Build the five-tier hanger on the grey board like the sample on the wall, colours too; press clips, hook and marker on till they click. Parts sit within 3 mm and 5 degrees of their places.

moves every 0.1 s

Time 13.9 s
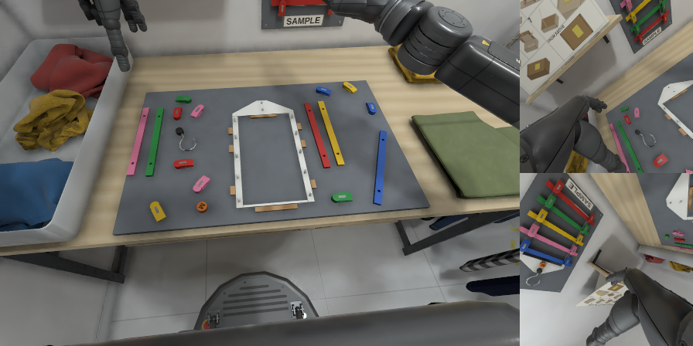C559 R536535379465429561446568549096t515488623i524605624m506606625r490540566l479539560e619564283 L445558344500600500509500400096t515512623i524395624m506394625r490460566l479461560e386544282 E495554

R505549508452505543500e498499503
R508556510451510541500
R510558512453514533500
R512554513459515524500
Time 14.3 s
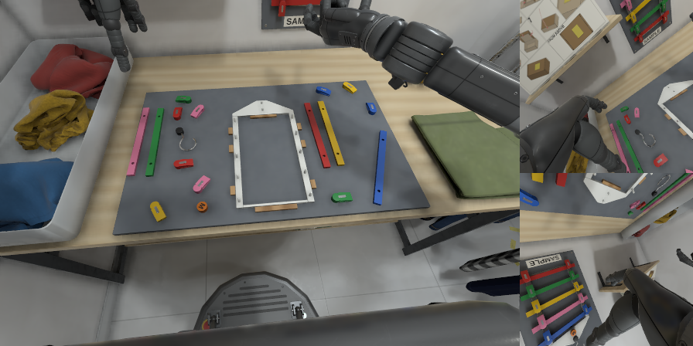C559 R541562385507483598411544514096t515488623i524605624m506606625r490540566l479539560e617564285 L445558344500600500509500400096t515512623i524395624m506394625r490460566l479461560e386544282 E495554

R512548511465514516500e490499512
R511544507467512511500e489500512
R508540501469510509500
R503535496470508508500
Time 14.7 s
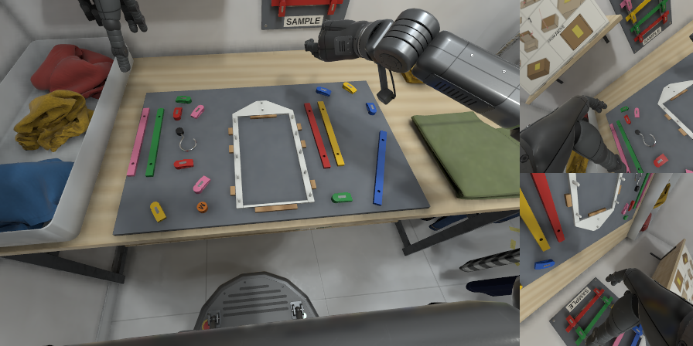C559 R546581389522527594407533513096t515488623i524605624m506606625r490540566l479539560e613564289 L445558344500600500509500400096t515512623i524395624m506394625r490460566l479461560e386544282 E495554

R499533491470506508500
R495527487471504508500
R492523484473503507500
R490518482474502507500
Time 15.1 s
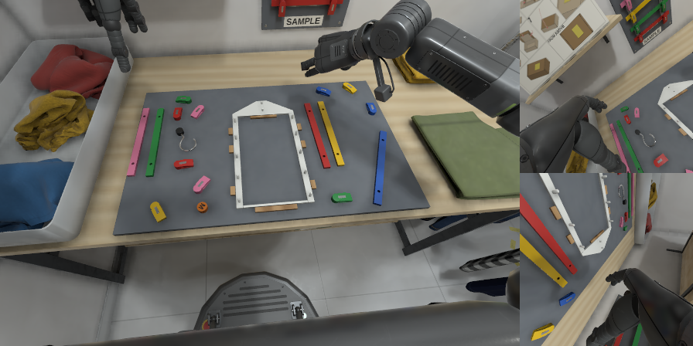C559 R545597383523568570404526507096t515488623i524605624m506606625r490540566l479539560e609563294 L445558344500600500509500400096t515512623i524395624m506394625r490460566l479461560e386544282 E495554

R488514480476501508500e490497510
R488509479477500508500e491495509
R488506479479499507500e491496508
R490503480480498507500e492498506
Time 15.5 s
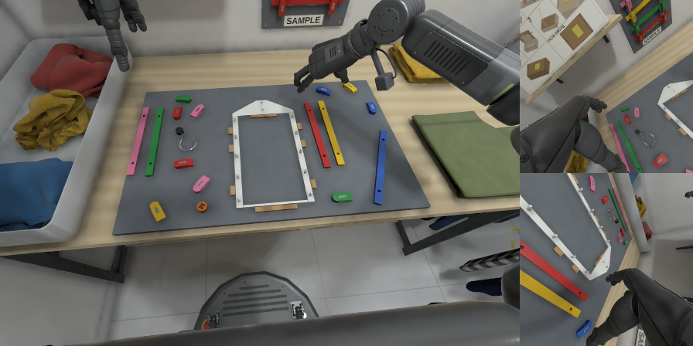C559 R541602375516587547402518501096t515488623i524605624m506606625r490540566l479539560e605561297 L445558344500600500509500400096t515512623i524395624m506394625r490460566l479461560e386543282 E495554

R493502479481498506500e494499505
R497502480482498506500e496500503
R501502481484498505500e498500502
R504501482486498504500e499500501
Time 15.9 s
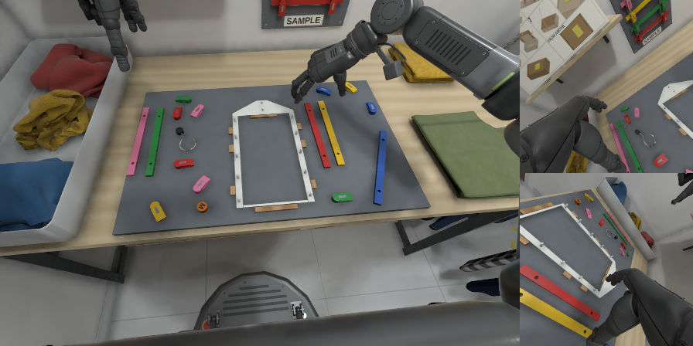C559 R538604366506598521400508494096t515488623i524605624m506606625r490540566l479539560e604561298 L445558344500600500509500400096t515512623i524395624m506394625r490460566l479461560e386543282 E495554

R505500483487498503500e499500501
R506499485489498503500
R505500487490498503500
R505499490492498502500
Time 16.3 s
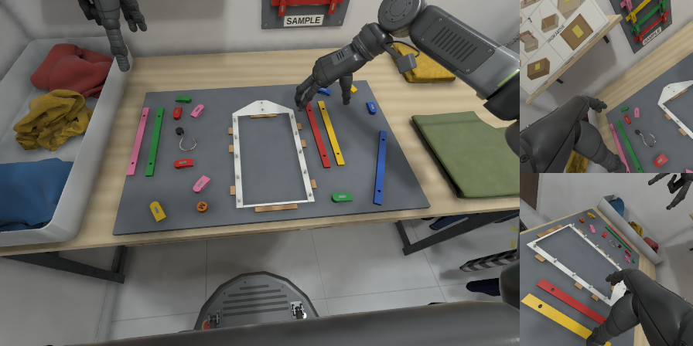C559 R540604360502600507401502490096t515488623i524605624m506606625r490540566l479539560e604562298 L445558344500600500509500400096t515512623i524395624m506394625r490460566l479461560e386543282 E495554

R503498493495499501500
R502498495
R500499497499500500500
hold
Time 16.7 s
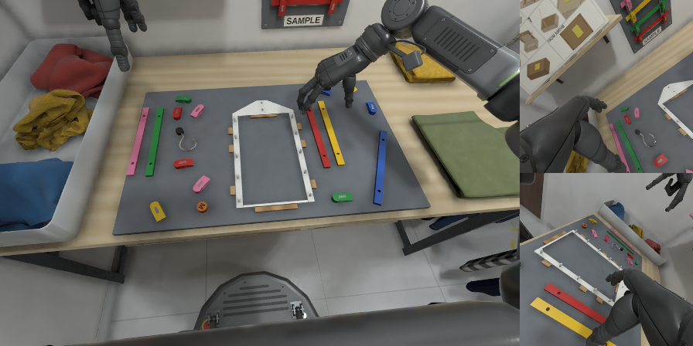C559 R541604357500600500401500489096t515488623i524605624m506606625r490540566l479539560e604562298 L445558344500600500509500400096t515512623i524395624m506394625r490460566l479461560e386543282 E495554

hold
R500499499
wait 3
R500498498
hold
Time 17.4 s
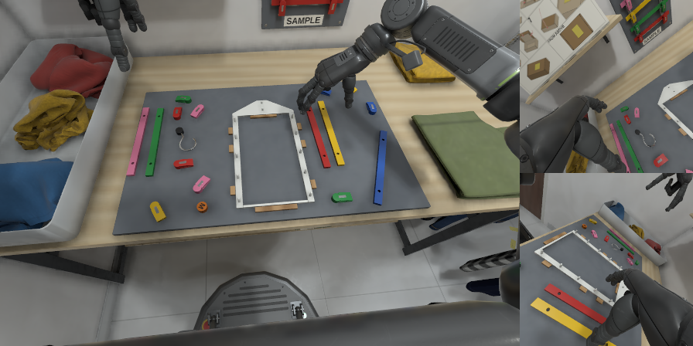C559 R541604357500600500401500489096t515488623i524605624m506606625r490540566l479539560e604562298 L445558344500600500509500400096t515512623i524395624m506394625r490460566l479461560e386543282 E495554

hold
R500498499
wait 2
R499504499t500505501i500492501m500495500 L498505499500505500500t500495501i500508501m500505500
R499510499t500510501i500486501m500489500 L495513500500511500500t500490501i500514501m500511500
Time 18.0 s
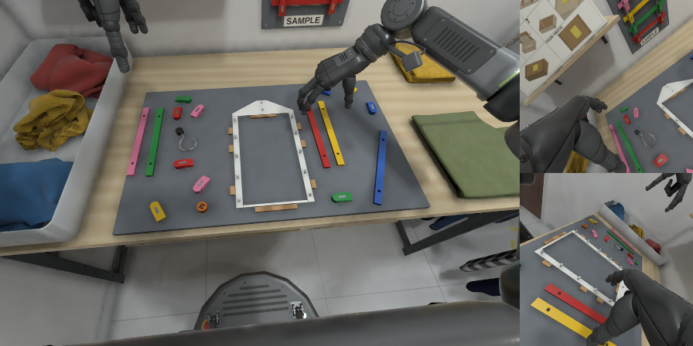C559 R541605357500600500401500489096t515490624i524600625m506604625r490540566l479539560e604562298 L445560344500600500505500400096t515510624i524400625m506396625r490460566l479461560e386544282 E495554

R498520499t500511501i500486501m500488500 L490527502500522500500t500489501i500514501m500512500
R497526500500499501500t500513500i500489500m500488500 L487539504500531500500t500487500i500511500m500512500
R497530500t500512500i500489500m500488500e496511501 L483550504500539500500t500488500i500511500m500512500
R498528500t500513500i500489500m500488500 L482553505500542499500t500487500i500511500m500512500
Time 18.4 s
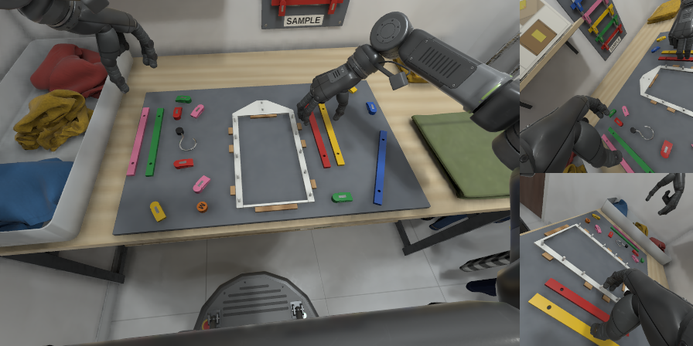C559 R540614357499600500401499488069t515504624i524586626m506590625r490540566l479539560e603566298 L440573346499600499468499405069t515496624i524414626m506410625r490460566l479461560e379554274 E495554

R499517499t500513500i500489500m500488500 L482553505501542499500t500487500i500511500m500512500
Rt500512500i500488500m500488500 L483552505501542499500t500488500i500512500m500512500
R500499499t500510500i500488500m500488500 L484550505501541500500t500490500i500512500m500512500
Rt500509500i500494500m500489500 L484551505501541500500t500491500i500506500m500511500
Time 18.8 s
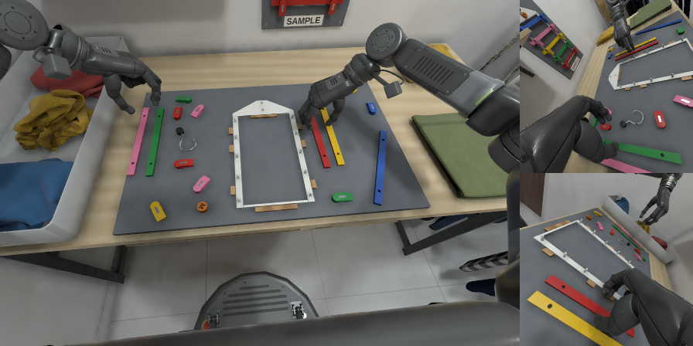C559 R540619357499600500401499488040t515519624i524572626m506575625r490540566l479539560e603568298 L433595348500600499421500438040t515481624i524428626m506425625r490460566l479461560e377565270 E495554

Rt500504500i500496500m500495500 L485549504501540500500t500493500i500504500m500505500
Rt500503500m500497500 L486546504501537500500t500497500m500503500
Rt500499500 L489538503501527500500t500501500e517511516
Rt500508499i500495499m500495499r500500499l500500499 L493530501500518501500t500494499i499504499m500505499r500500499l500500499e513507512
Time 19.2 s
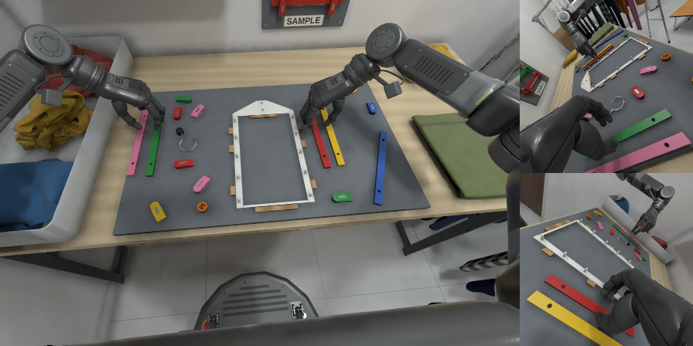C559 R540619357499600500401499488030t515523624i524568626m506568625r490540566l479539560e603568297 L427616350501600500401501485029t515476624i524432626m506432625r490460566l479461560e384573276 E495554

Rt500502500i500500499m500499500r501500500l500501500 L497518500500509501500t500498500i500500499m500501500r501500500l500499500
Rt500506499i500498499m500497499r500500499 L499508499i500499500r500500501
Rt500499500i500503500m500502500r500500501 L500501499r500500501
hold
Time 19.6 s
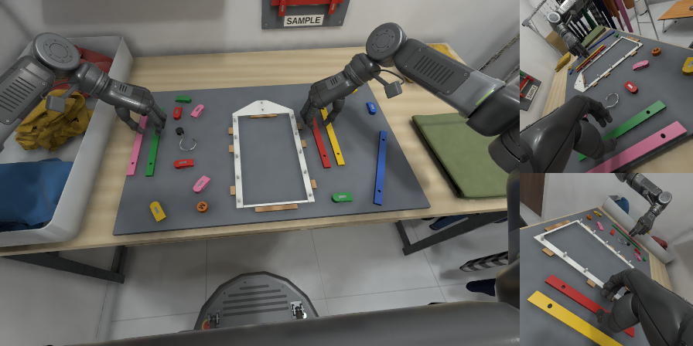C559 R540619357499600500401499488024t515528624i524567625m506567625r490540566l479540560e603568297 L427619350500600499400500491026t515474624i524432625m506433625r490460566l479460560e385574277 E495554

Rl500499500 Ll500501500
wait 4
L500498499
L500497499
hold
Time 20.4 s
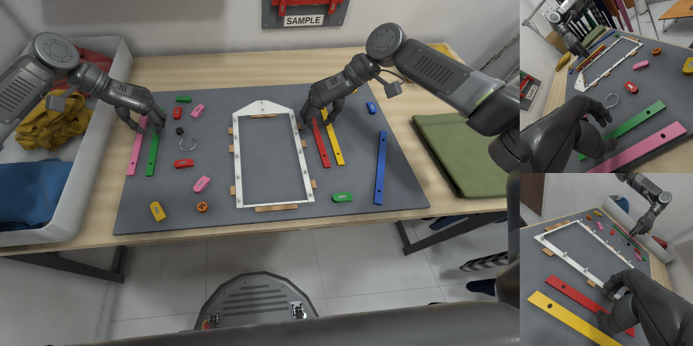C559 R540619357499600500401499488027t515526624i524568625m506568625r490540566l478539560e603568298 L427619350500600500400500490027t515474624i524432626m506433625r490460566l478461560e385574277 E495554

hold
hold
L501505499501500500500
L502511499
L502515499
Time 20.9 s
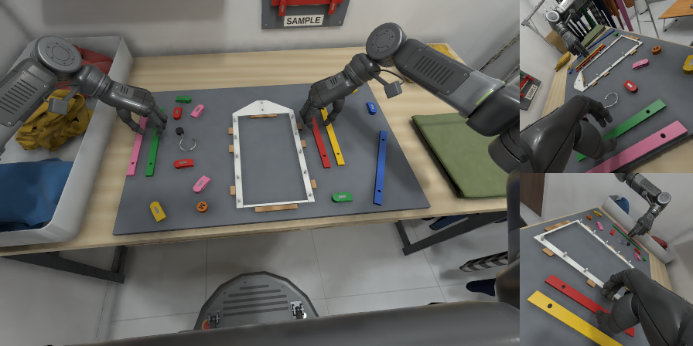C559 R540619357499600500401499488027t515526624i524568625m506568625r490540566l478539560e603568298 L427621350500600500400500490027t515474624i524432626m506433625r490460566l478461560e385575277 E495554

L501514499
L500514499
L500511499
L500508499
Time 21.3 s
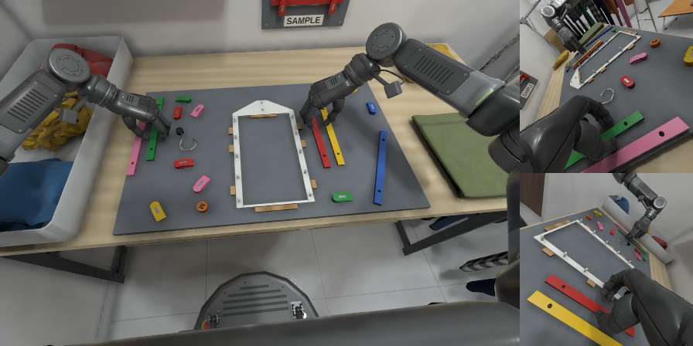C559 R540619357499600500401499488027t515526624i524568625m506568625r490540566l478539560e603568297 L427627350500600500400500490027t515474624i524432626m506433625r490460566l478461560e386578277 E495554

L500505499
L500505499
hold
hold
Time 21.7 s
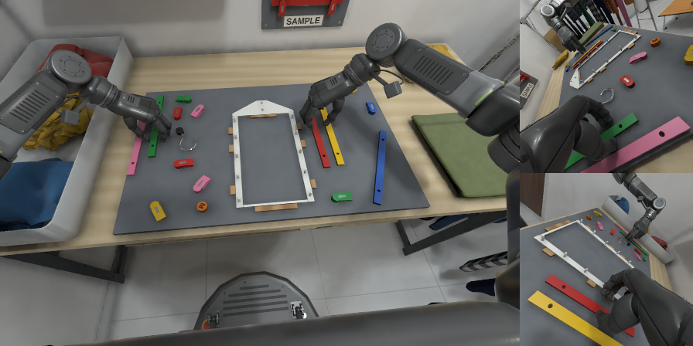C559 R540619357499600500401499488027t515526624i524568625m506568625r490540566l478539560e603568298 L427627351500600501400500490027t515474624i524432625m506433625r490460566l478461560e386578277 E495554

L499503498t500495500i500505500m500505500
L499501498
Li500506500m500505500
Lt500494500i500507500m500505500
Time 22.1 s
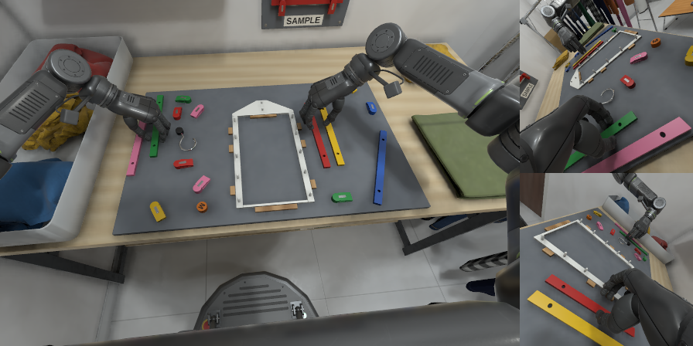C559 R540619357499600500401499488027t515526624i524568625m506568625r490540566l478539560e603568298 L427627351500600500400500490021t515471625i524434626m506437625r490460566l478461560e386578277 E495554

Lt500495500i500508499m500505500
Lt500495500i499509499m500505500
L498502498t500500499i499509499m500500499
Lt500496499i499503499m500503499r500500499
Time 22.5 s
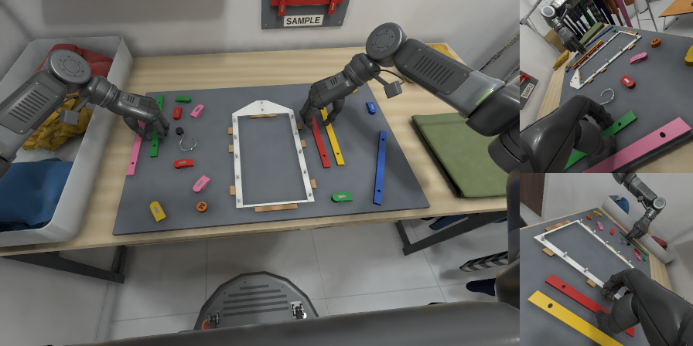C559 R540619357499600500401499488027t515526624i524568625m506568625r490540566l478539560e603568298 L427627351500600501400501490015t515469625i524439627m506440626r490460566l478461560e386578277 E495554

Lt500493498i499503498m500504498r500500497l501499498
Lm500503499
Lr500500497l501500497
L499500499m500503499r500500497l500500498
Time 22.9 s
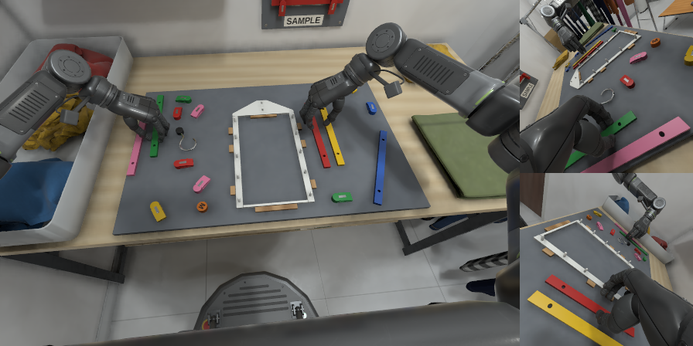C559 R540619357499600500401499488027t515526624i524568625m506568625r490540566l478539560e603568298 L427627351500600501400500490014t515468624i524439626m506440626r490460564l479461558e386578277 E495554

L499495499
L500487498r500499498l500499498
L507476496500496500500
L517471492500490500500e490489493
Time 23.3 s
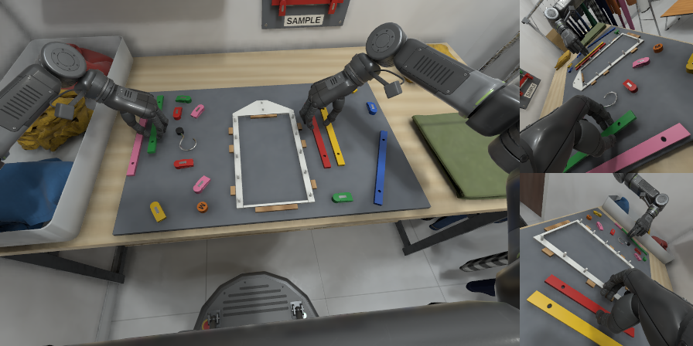C559 R540619357499600500401499488027t515526624i524568625m506568625r490540566l478539560e603568297 L429621350500600500401500487014t515469625i524439625m506440626r490459561l479460555e385576276 E495554

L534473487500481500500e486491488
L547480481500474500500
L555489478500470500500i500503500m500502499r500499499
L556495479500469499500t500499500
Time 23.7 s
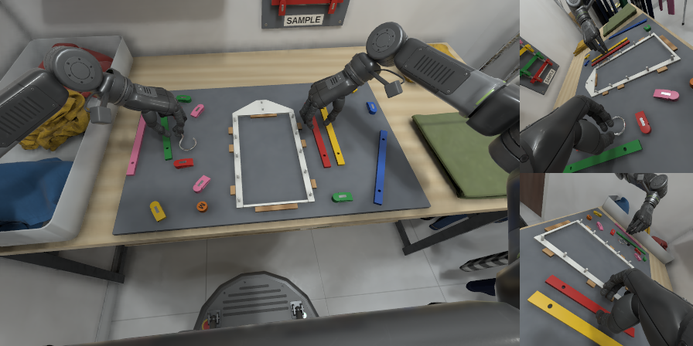C559 R540619357499600500401499488027t515526624i524568625m506568625r490540566l478539560e603568298 L447614343499600501412499453005t515463623i523442625m506443625r490459560l479460555e380573272 E495554

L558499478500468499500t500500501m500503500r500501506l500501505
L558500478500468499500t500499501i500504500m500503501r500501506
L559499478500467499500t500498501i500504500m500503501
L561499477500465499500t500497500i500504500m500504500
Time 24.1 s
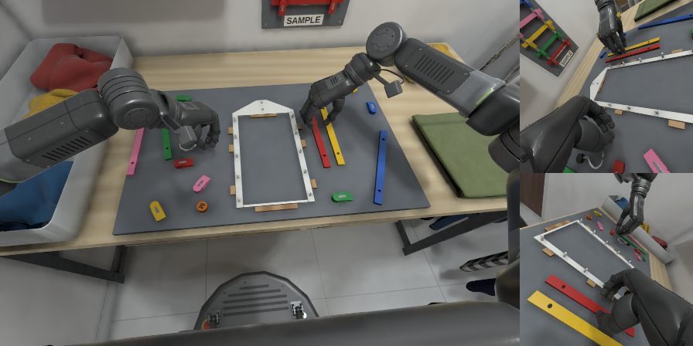C559 R540619357499600500401499488027t515526624i524568625m506568625r490540566l478539560e603568298 L471614334499600500441500419000t515462624i524446625m506446626r490460566l479461560e386576277 E495554

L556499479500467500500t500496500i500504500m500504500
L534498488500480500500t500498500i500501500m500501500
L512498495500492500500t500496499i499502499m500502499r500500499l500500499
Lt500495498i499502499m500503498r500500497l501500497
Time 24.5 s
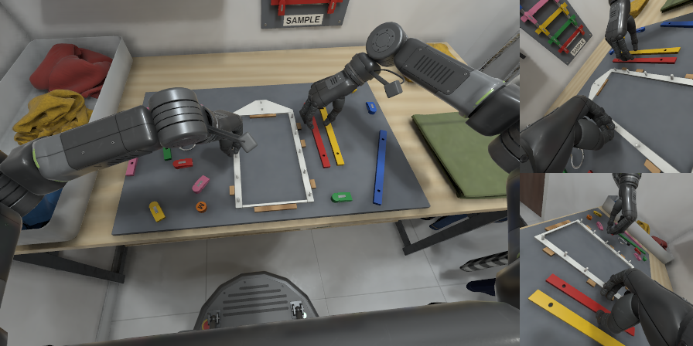C559 R540619357499600500401499488027t515526624i524568625m506568625r490540566l478539560e602568297 L483614330499600500462499408000t515459624i524448625m506448625r490460566l479461560e398581286 E495554

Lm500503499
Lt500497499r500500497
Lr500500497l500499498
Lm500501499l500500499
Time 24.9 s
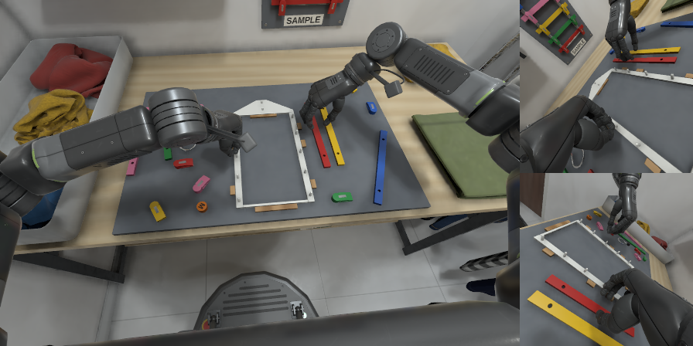C559 R540619357499600500401499488027t515526624i524568625m506568625r490540566l478539560e603568298 L483614330499600500462499408000t515458624i523449625m506450625r490460562l479461557e398581286 E495554

L500497499t500501500i500497500m500497500r499500500
L499495499t500509501i501490501m500489501r500500502l500500502
L499493499t500515500i501485500m500484500r500501503l500500504
L499493499t500514500i500487500m500486500r500500502
